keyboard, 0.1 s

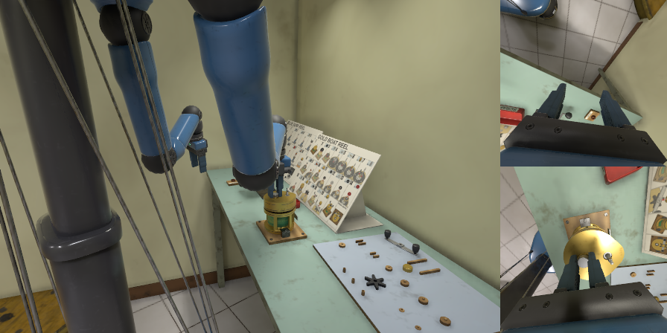R 72 380 924, 0 100 0, 96 0 27, 20. L -227 364 1198, 2 99 14, -59 -10 80, 64. Base. Camera 527, -1 30 96, 100 3 0

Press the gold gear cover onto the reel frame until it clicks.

R> x20
